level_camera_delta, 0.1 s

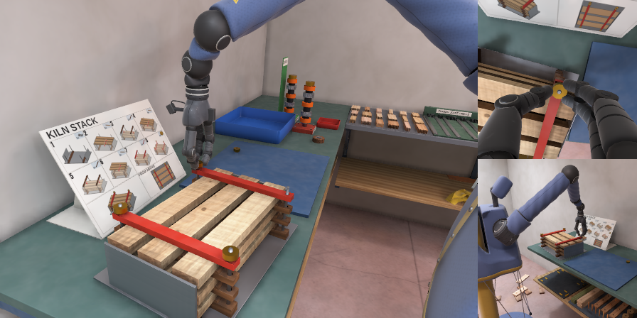R -100 359 831, 0 100 0, 29 0 96, 16, tips 0 -19 176, 15 19 178, -15 19 178. Base. Camera 1372, 2 39 92, 100 -5 0

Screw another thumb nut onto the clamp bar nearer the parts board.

R498500500500553500485t500519492i500483493m500483493 B500500500
